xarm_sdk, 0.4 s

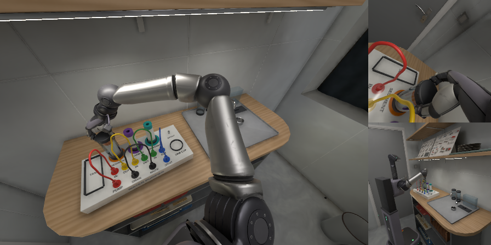R 543 -30 1032, -1 0 -100, 66 75 -1, 51, tips 12 8 105, 20 72 105, 5 72 105, -8 36 48. Base. Head -43 45. Camera 111 -57 1411, 52 -48 -70, -68 -74 0
arm.set_servo_cartesian([543.0, -30.0, 1032.1, -179.4, -0.4, 139.0])
arm.set_gripper_position(540)
arm.move_thumb(12.2, 8.4, 104.5)
arm.move_index(20.1, 71.8, 105.3)
arm.move_middle(4.9, 72.5, 104.8)
arm.move_ring(-8.2, 36.0, 47.7)
base.move(0.0, 0.0, 0.0)
head.move(-42.5, 44.7)

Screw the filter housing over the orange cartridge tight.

arm.set_servo_cartesian([543.0, -30.1, 1030.7, -179.5, -0.3, 82.8])
arm.set_gripper_position(392)
arm.move_thumb(13.2, 12.0, 104.4)
arm.move_index(19.0, 68.8, 105.2)
arm.move_middle(4.8, 69.8, 104.9)
arm.move_ring(-8.2, 36.0, 47.6)
base.move(0.0, -0.1, 0.0)
